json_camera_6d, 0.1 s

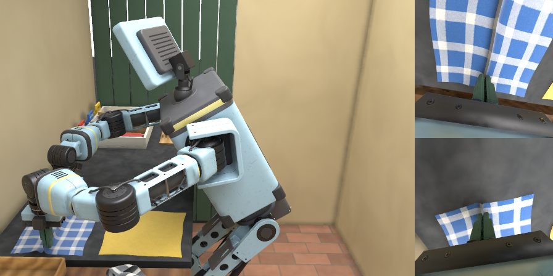R -488 253 1380, -2 93 36, 100 2 0, 2. L -489 322 1202, -3 93 37, 100 3 0, 2. Base. Camera 1569, 3 -93 -36
{"right": {"position": [-0.488, 0.253, 1.380], "rotation": [0.004, -0.362, 0.932, 1.000, 0.025, 0.005], "gripper": 0.002}, "left": {"position": [-0.489, 0.322, 1.202], "rotation": [0.008, -0.366, 0.931, 1.000, 0.029, 0.003], "gripper": 0.002}, "base": [0.000, 0.000, 0.000]}

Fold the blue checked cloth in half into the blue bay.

{"right": {"position": [-0.488, 0.239, 1.374], "rotation": [0.005, -0.362, 0.932, 1.000, 0.024, 0.004], "gripper": 0.000}, "left": {"position": [-0.488, 0.308, 1.197], "rotation": [0.007, -0.367, 0.930, 1.000, 0.030, 0.004], "gripper": 0.000}, "base": [0.000, 0.000, 0.000]}
